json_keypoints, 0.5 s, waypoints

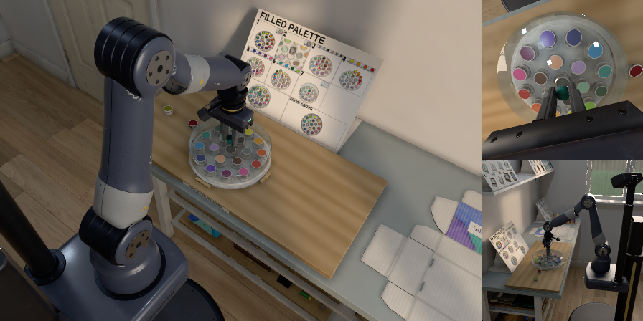R 465 14 98, 1 1 -100, 0 100 1, 23. Base. Camera -134 -400 867, 55 34 -76, 58 -81 6
{"arm": {"points": [464.2, 13.3, 218.0, 464.9, -7.5, 97.9, 464.9, 35.4, 98.2]}, "base": [0.0, 0.0, 0.000]}

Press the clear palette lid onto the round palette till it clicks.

{"arm": {"points": [464.9, 11.6, 208.1, 465.8, 2.3, 88.1, 465.9, 22.7, 88.2]}, "base": [0.0, -0.1, 0.000]}
